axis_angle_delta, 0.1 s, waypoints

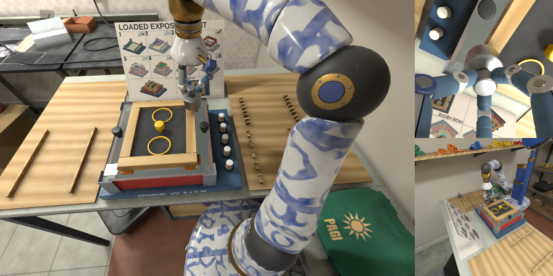R 446 153 217, -2 2 -100, 1 100 2, 19, tips 0 -16 144, 16 9 145, -16 10 145. Base. Head -5 53. Camera 14 145 549, 60 -5 -80, -9 -100 0

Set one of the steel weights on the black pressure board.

position: -0.3 8.4 1.1; rotation: 0.25 -0.96 -0.16 2.1; gripper: 4.1; thumb: 0.0 3.5 -2.7; index: -4.6 -2.4 -5.1; middle: 4.4 -2.6 -5.1
base: 0.0 0.0 0.0
head: -0.1 0.0
